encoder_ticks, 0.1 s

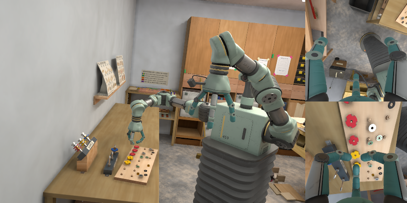R joints 78 96 -84 111 -123 102 73, 314 -542 113, 0 -1 -100, -1 100 -1, 26, tips 0 -21 133, 18 10 132, -18 10 132. L joints 132 -1 -129 24 -103 152 -132, 561 114 504, 0 0 -100, 0 -100 0, 142, tips 0 82 147, 71 -41 147, -71 -41 147. Torso joints 410. Base. Camera 1254 513 711, -69 -69 -22, -72 69 10
2938,3135,1096,3312,648,3206,2881,26,0,-21,133,18,10,132,-18,10,132,3551,2038,579,2323,881,3782,541,142,0,82,147,71,-41,147,-71,-41,147,410,0,0,2048

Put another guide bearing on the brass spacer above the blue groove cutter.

2950,3206,1015,3472,644,3127,2900,26,0,-21,132,18,11,133,-18,11,132,3550,2037,576,2320,881,3784,537,142,0,82,147,71,-41,147,-71,-41,147,409,0,0,2048
